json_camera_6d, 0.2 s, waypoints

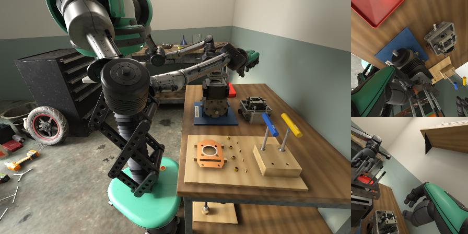R 283 -187 688, 42 44 79, 43 -87 26, 13, tips 15 33 125, 23 61 126, 6 60 125, -10 40 66, -22 39 59. L 208 -251 889, -9 56 -83, -6 -83 -55, 0, tips 15 -42 124, 23 -52 125, 7 -53 124, -10 -42 56, -22 -42 51. Base. Camera 1242, -6 -86 -51
{"right": {"position": [0.283, -0.187, 0.688], "rotation": [-0.798, -0.234, 0.555, 0.431, -0.865, 0.255], "gripper": 0.013, "thumb": [0.015, 0.033, 0.125], "index": [0.023, 0.061, 0.126], "middle": [0.006, 0.060, 0.125], "ring": [-0.010, 0.040, 0.066], "little": [-0.022, 0.039, 0.059]}, "left": {"position": [0.208, -0.251, 0.889], "rotation": [0.994, 0.002, -0.107, -0.058, -0.831, -0.553], "gripper": 0.000, "thumb": [0.015, -0.042, 0.124], "index": [0.023, -0.052, 0.125], "middle": [0.007, -0.053, 0.124], "ring": [-0.010, -0.042, 0.056], "little": [-0.022, -0.042, 0.051]}, "base": [0.000, 0.000, 0.000]}

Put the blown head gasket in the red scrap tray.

{"right": {"position": [0.283, -0.187, 0.689], "rotation": [-0.798, -0.234, 0.555, 0.431, -0.865, 0.255], "gripper": 0.013, "thumb": [0.015, 0.033, 0.125], "index": [0.024, 0.060, 0.125], "middle": [0.007, 0.061, 0.125], "ring": [-0.011, 0.040, 0.066], "little": [-0.021, 0.039, 0.059]}, "left": {"position": [0.207, -0.263, 0.880], "rotation": [0.995, 0.009, -0.103, -0.050, -0.831, -0.554], "gripper": 0.000, "thumb": [0.022, -0.080, 0.101], "index": [0.018, -0.032, 0.115], "middle": [0.004, -0.035, 0.114], "ring": [-0.010, -0.042, 0.056], "little": [-0.022, -0.042, 0.051]}, "base": [0.000, 0.000, 0.000]}
